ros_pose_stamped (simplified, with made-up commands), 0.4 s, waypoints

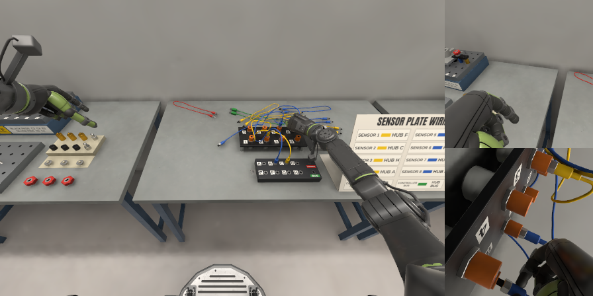R 740 -352 101, 87 -36 -33, 37 93 -2, 2, tips 18 34 107, 19 57 108, 7 45 62, -10 43 55, -22 42 51. L 471 364 337, 30 -36 -88, -76 -64 0, 48, tips 15 -4 124, 15 -90 125, 7 -44 75, -10 -40 66, -21 -39 59. Base. Head 0 48. Camera 102 1 619, 67 0 -75, 0 -100 0
right_pose: {position: {x: 0.7396, y: -0.3518, z: 0.1009}, orientation: {x: 0.149, y: 0.801, z: -0.117, w: 0.567}}
right_gripper: {position: 0.0019}
right_thumb: {thumb_x: 0.0185, thumb_y: 0.0339, thumb_z: 0.1067}
right_index: {index_x: 0.0188, index_y: 0.0568, index_z: 0.1084}
right_middle: {middle_x: 0.0066, middle_y: 0.0448, middle_z: 0.0622}
right_ring: {ring_x: -0.0100, ring_y: 0.0428, ring_z: 0.0554}
right_little: {little_x: -0.0219, little_y: 0.0420, little_z: 0.0507}
left_pose: {position: {x: 0.4710, y: 0.3636, z: 0.3368}, orientation: {x: 0.880, y: -0.409, z: 0.217, w: 0.103}}
left_gripper: {position: 0.0483}
left_thumb: {thumb_x: 0.0148, thumb_y: -0.0036, thumb_z: 0.1237}
left_index: {index_x: 0.0152, index_y: -0.0901, index_z: 0.1249}
left_middle: {middle_x: 0.0066, middle_y: -0.0437, middle_z: 0.0746}
left_ring: {ring_x: -0.0095, ring_y: -0.0403, ring_z: 0.0662}
left_little: {little_x: -0.0211, little_y: -0.0393, little_z: 0.0595}
base: {forward: 0.0000, left: 0.0000, turn_left: 0.000}
head: {pan: 0.000, tilt: 0.839}

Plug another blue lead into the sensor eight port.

right_pose: {position: {x: 0.7390, y: -0.3518, z: 0.0987}, orientation: {x: 0.149, y: 0.802, z: -0.118, w: 0.566}}
right_gripper: {position: 0.0004}
right_thumb: {thumb_x: 0.0204, thumb_y: 0.0473, thumb_z: 0.0997}
right_index: {index_x: 0.0215, index_y: 0.0443, index_z: 0.1009}
right_middle: {middle_x: 0.0066, middle_y: 0.0448, middle_z: 0.0621}
right_ring: {ring_x: -0.0101, ring_y: 0.0430, ring_z: 0.0551}
right_little: {little_x: -0.0215, little_y: 0.0421, little_z: 0.0507}
left_pose: {position: {x: 0.4713, y: 0.3632, z: 0.3367}, orientation: {x: 0.880, y: -0.409, z: 0.217, w: 0.104}}
left_gripper: {position: 0.0482}
left_thumb: {thumb_x: 0.0148, thumb_y: -0.0035, thumb_z: 0.1237}
left_middle: {middle_x: 0.0066, middle_y: -0.0437, middle_z: 0.0747}
left_ring: {ring_x: -0.0095, ring_y: -0.0404, ring_z: 0.0664}
left_little: {little_x: -0.0206, little_y: -0.0396, little_z: 0.0598}
head: {pan: -0.001, tilt: 0.837}
